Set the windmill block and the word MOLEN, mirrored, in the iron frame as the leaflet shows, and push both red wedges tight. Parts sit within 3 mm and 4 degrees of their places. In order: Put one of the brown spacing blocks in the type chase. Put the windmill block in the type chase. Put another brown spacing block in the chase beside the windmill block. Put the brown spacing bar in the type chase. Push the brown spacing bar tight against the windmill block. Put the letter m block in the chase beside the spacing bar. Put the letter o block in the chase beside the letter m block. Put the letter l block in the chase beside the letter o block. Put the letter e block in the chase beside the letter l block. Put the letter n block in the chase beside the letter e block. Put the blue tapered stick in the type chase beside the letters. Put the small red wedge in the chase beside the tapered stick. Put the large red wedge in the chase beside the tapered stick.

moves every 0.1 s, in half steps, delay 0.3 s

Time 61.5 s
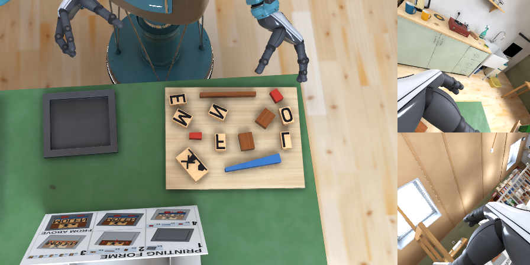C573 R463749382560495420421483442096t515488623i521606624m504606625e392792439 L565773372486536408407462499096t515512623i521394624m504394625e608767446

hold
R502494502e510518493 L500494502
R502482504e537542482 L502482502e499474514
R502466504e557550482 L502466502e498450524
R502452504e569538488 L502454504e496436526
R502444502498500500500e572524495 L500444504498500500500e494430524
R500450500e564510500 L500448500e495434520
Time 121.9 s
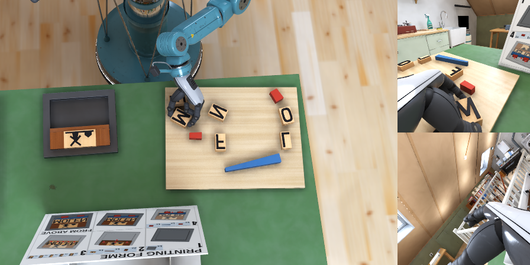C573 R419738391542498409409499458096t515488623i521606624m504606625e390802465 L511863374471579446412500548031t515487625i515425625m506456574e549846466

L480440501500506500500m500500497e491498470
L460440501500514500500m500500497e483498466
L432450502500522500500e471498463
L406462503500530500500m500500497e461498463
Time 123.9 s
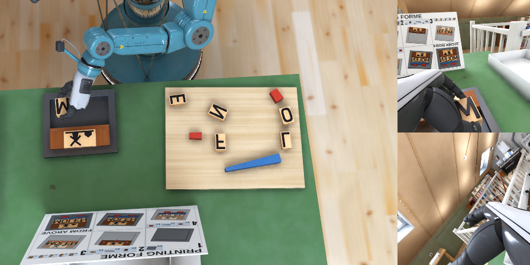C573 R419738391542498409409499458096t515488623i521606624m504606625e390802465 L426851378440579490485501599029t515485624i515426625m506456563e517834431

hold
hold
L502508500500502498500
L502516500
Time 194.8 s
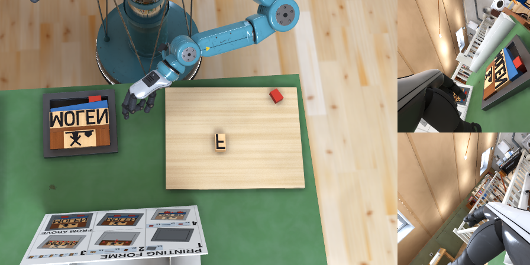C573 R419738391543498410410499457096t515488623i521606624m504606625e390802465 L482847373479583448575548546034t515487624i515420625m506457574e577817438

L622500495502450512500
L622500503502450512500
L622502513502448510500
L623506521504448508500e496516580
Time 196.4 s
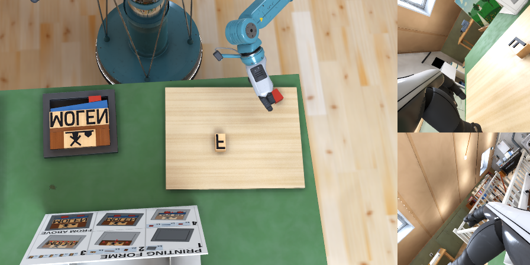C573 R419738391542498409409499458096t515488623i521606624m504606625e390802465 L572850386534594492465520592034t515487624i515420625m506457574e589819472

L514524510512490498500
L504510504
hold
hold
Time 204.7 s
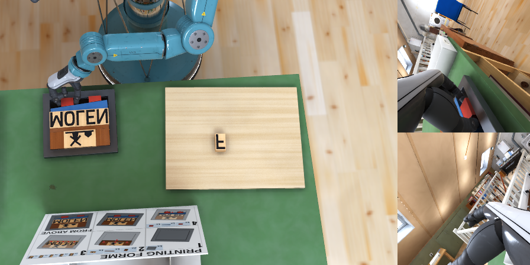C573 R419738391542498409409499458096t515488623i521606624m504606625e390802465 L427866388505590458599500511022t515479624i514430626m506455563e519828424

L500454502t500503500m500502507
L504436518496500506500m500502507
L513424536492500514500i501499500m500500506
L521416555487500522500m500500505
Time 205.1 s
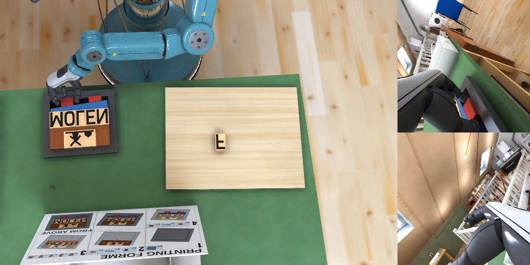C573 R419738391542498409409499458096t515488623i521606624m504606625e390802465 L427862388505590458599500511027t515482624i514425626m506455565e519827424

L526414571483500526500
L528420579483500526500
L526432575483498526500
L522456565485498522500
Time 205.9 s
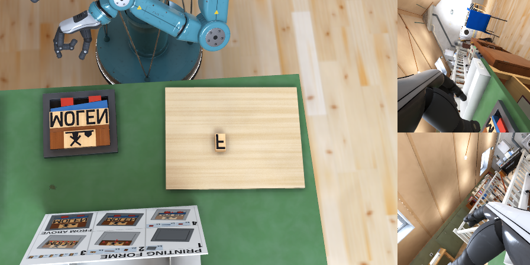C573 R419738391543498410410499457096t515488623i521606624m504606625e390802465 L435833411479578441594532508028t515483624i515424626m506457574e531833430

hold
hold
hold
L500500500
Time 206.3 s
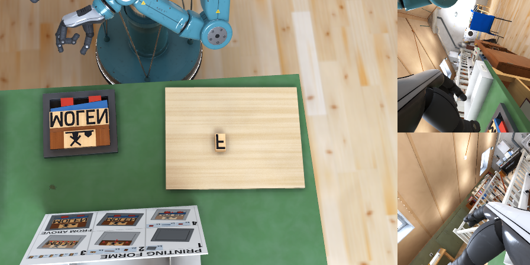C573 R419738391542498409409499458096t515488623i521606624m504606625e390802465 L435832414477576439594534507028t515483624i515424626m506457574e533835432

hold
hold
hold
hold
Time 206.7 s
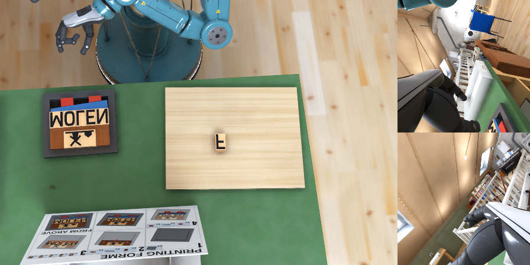C573 R419738391542498409409499458096t515488623i521606624m504606625e390802465 L435832414477576439594534507028t515483624i515424626m506457574e533835432

hold
hold
hold
hold
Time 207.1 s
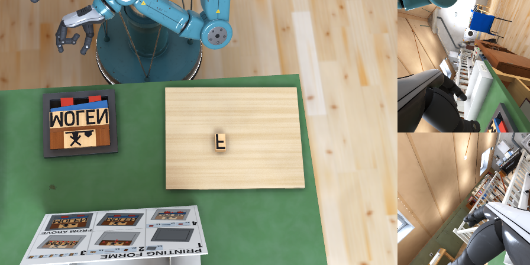C573 R419738391542498409409499458096t515488623i521606624m504606625e390802465 L435832414477576439594534507028t515483624i515424626m506457574e533835432

done
